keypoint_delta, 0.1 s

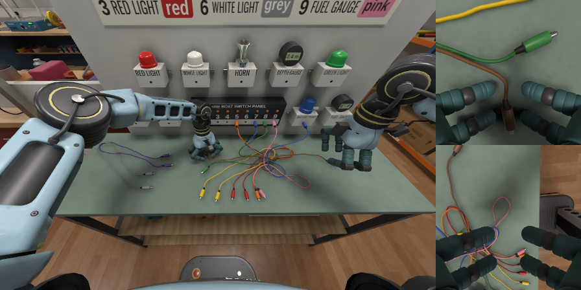R 318 329 242, 0 100 -1, -8 -1 -100, 26, tips 19 -21 109, 19 21 109, -19 21 109, -19 -21 109. L -49 505 377, 6 98 -17, -92 0 -38, 25, tips 19 20 109, 19 -21 109, -19 -21 109, -19 21 109. Base. Head 0 48. Camera 503, 0 75 67, 100 0 0

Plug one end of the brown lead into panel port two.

R500500500500500495500500504t500500500i500500500m500500501r500500500 L499504501515499495498499492t500495500i500505500m500505500r500495500 B500500500 E500500
